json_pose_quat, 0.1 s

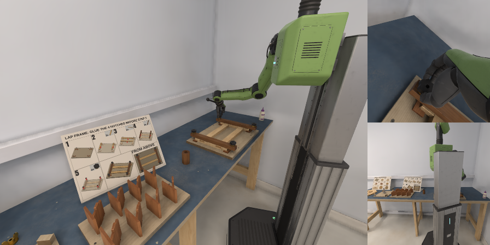R 376 -533 89, 0 -1 -100, -29 -96 1, 28, tips 15 25 124, 25 68 125, 7 68 125, -10 43 56. Base. Camera 323 822 567, 24 -90 -37, -97 -25 -3
{"arm": {"position": [0.376, -0.533, 0.089], "rotation": [0.003, 0.989, -0.147, -0.002], "gripper": 0.028, "thumb": [0.015, 0.025, 0.124], "index": [0.025, 0.068, 0.125], "middle": [0.007, 0.068, 0.125], "ring": [-0.010, 0.043, 0.056]}, "base": [0.000, 0.000, 0.000]}

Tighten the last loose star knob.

{"arm": {"position": [0.376, -0.533, 0.088], "rotation": [0.003, 0.984, -0.177, -0.002], "gripper": 0.013, "thumb": [0.023, 0.065, 0.106], "index": [0.021, 0.048, 0.118], "middle": [0.006, 0.049, 0.117]}}
